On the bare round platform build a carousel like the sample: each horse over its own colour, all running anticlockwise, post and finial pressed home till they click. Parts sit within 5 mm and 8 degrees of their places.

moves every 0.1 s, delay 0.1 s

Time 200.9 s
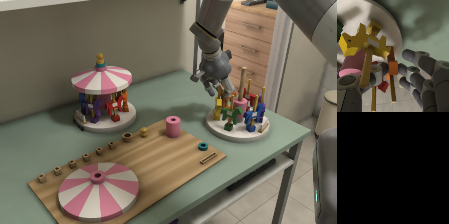C530 R549629514530590532450487586013t500480676i530525678m500516679r470525678e541504417

R500500500t500497500i500503500m500503500r500503500
R500499500t500497500i500501500r500501500
R500493500t500496500i500497500m500507499r500497500
R500486500t500496500i500496500m500506499r500496500
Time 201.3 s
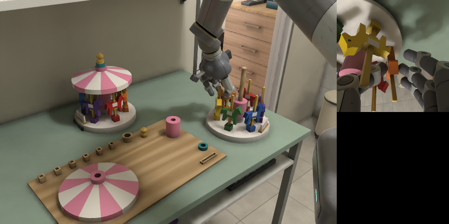C530 R549628514530590531450487586019t500477676i530528678m500520679r470528678e541504417

R500479500m500504499
R500474500
R500472500
R500474499
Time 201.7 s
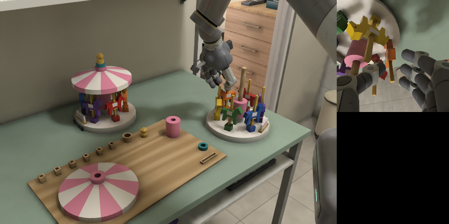C530 R549618514530590532450486586027t500474676i530524678m500524678r470524678e543500414

R496478497
R489481493499501500500
R477484484498500502500
R465489476497500503500
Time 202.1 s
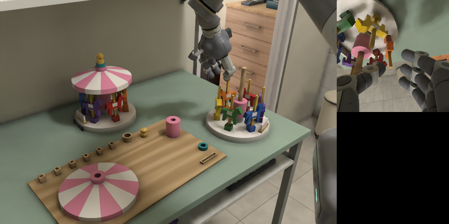C530 R546609512529591531451487586027t500474676i530524678m500524678r470524678e546495409

R457499470495500504500
R452510467494500506500
R453519467493500507500
R456525468493500507500
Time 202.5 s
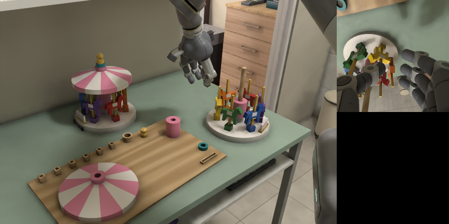C530 R526610498522595524451489587027t500474676i530524678m500524678r470524678e544493404

R459529472494500506500
R464530476495500505500
R473526481497500504500
R481521485498500503500
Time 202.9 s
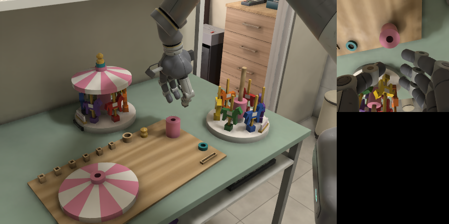C530 R509623486515598516452493587027t500474676i530524678m500524678r470524678e539497404

R487515490498500502500
R493509495
R497504498500500501500
hold
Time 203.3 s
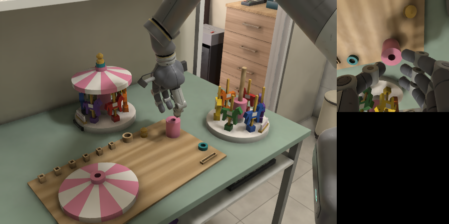C530 R504629482513598514452494588027t500474676i530524678m500524678r470524678e536501405

hold
hold
R501501500t500495500i500505500m500504500r500504500
R501502500t500487500i500513500m500512500r500513500
R500503500t500482500i500518500m500517500r500518500
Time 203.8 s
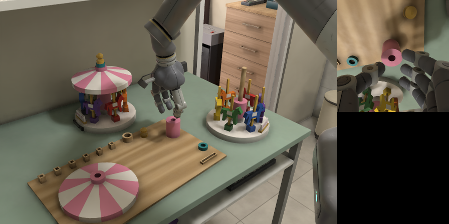C530 R504629482512598514452493588031t500472676i530526678m500526678r470526678e536500405

R500506501m500514500
R500512500r500508500
R500517500
R500518500
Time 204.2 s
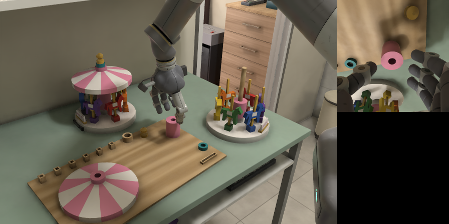C530 R504633482512598514452493588062t500456676i530542678m500542678r470542678e535502406

R501518500
R501513500
R500509500
hold
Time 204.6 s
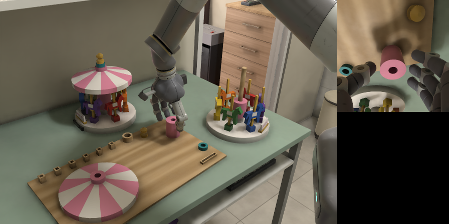C530 R504640482512598514452493588063t500456676i530542678m500542678r470542678e532506408

hold
hold
hold
R500500500t500510500m500494500
hold
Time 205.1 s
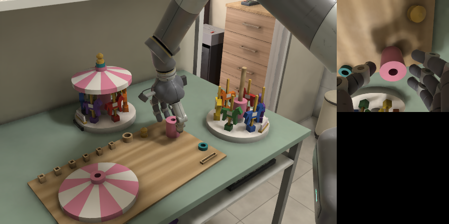C530 R504641482512598514452493588063t500456676i530542678m500542678r470542678e532507408

hold
Rt500504500m500495500
Rm500495500
Rm500495500
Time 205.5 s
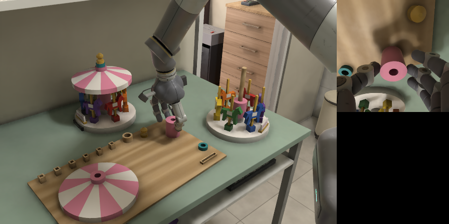C530 R504641482512598514452493588047t500464676i530542678m500535678r470542678e532507408

Rm500495500
Rm500495500
Rt500502499m500495500
Rt500503499
Rt500505499
hold
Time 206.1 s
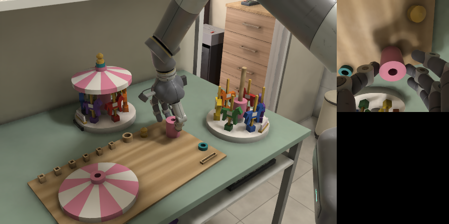C530 R504641482512598514452493588044t500464676i530542678m500532679r470542678e532507408

Rt500506499
hold
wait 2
R500498500
R500493500
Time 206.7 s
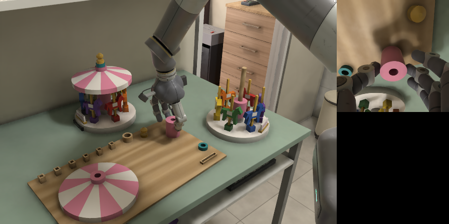C530 R504641482512598514452493588044t500466676i530542678m500533679r470542678e532507408

R501486500
R506475502
R513464504
R522454507
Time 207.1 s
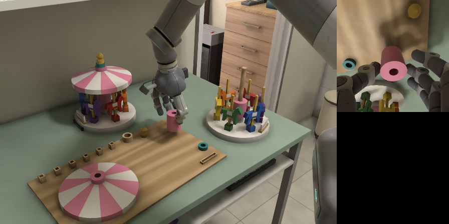C530 R506632482512598515452493587044t500466676i530542678m500533680r470542678e535503407

R529448510
R534447511
R537448513
R539451513
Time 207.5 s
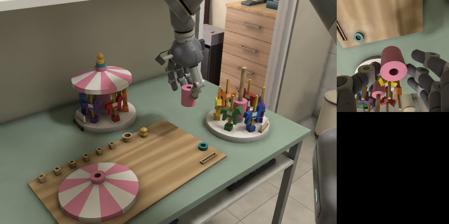C530 R519609487512598515452492587044t500466676i530542678m500533680r470542678e547490403

R542453514
R545456516
R548459517
R550464517
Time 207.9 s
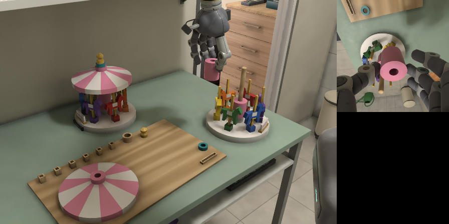C530 R538589493512598515452493587044t500466676i530542678m500533680r470542678e560481399

R552470517
R552479517
R550489517
R540500514
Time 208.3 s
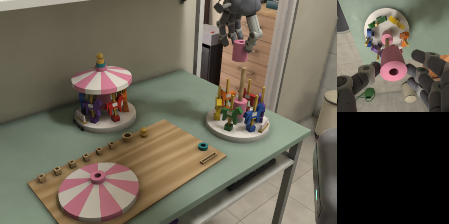C530 R561578501512598514452493587044t500466676i530542678m500533680r470542678e571477399

R529508510
R517511505
R507510502
R502506500
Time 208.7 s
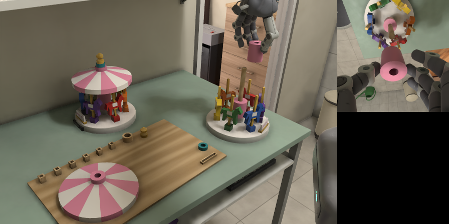C530 R572581505512598514452493588044t500466676i530542678m500533680r470542678e574478403

hold
hold
hold
R494500497
R488500494
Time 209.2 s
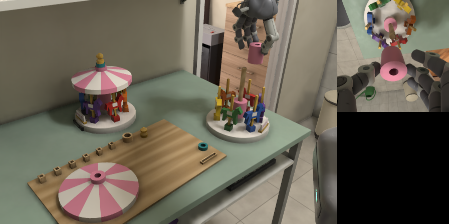C530 R573582505512598514452493588044t500466676i530542678m500533680r470542678e573478403

R482500490501500500500
R480500488501500501500
R485501491501500501500
R492502496
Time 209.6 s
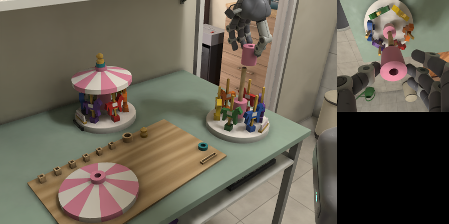C530 R566582501512598515452492587044t500466676i530542678m500533680r470542678e573477400

R496504498
R499506499
R500506500
R500506500
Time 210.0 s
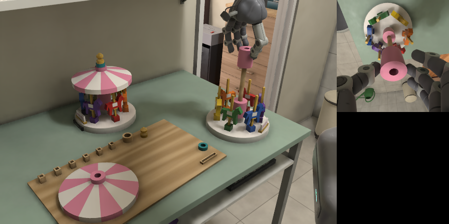C530 R563584500511598516452491587044t500466676i530542678m500533680r470542678e572477400

R500511500
R500517500
R500523500
R500527500
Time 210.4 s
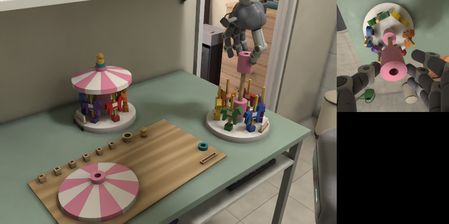C530 R563589500511598516452491587044t500466676i530542678m500533680r470542678e571478401

R500529499
R500529499
R500529500
R500529500
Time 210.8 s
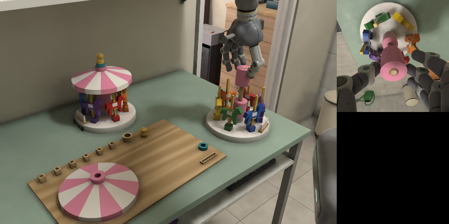C530 R563602500511598516452492587044t500466676i530542678m500533680r470542678e567481406

R500526500
R500522499
R500516499
R500509500
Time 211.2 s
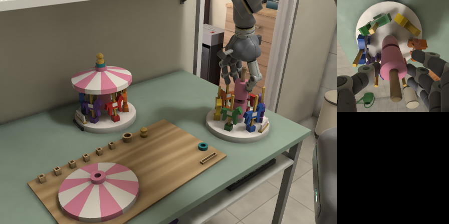C530 R563614500511598516452492588044t500466676i530542678m500533680r470542678e564485411

hold
R500500500
hold
R500500500
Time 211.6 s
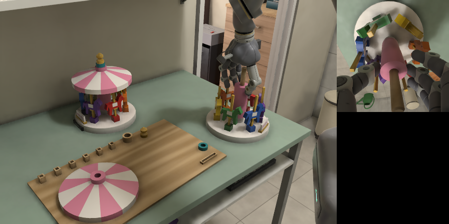C530 R563616500511598516452491587044t500466676i530542678m500533680r470542678e564486413

Rt500499500m500496499
Rt500499500m500499500
R500500500500499500500i500501500m500501500r500501500
Rt500499500i500503500m500503500r500503500
Rt500497500i500504500m500504500r500504500
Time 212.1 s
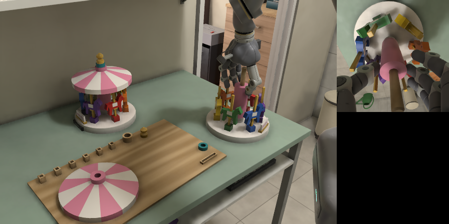C530 R563616500511598516452491587046t500465676i530543678m500534680r470542678e564486413

Ri500503500m500504500r500503500
R500499500t500495500i500499500m500504500r500499500
R500494500t500495500i500497500m500505499r500497500
R500486500500501500500i500495500m500503499r500495500e499496493
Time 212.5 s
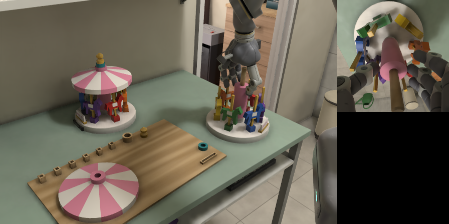C530 R563616500511598516452491587054t500461676i530545678m500539680r470545678e564486412

R500478500
R500473499i500497500m500500499
R501471500
R501471500
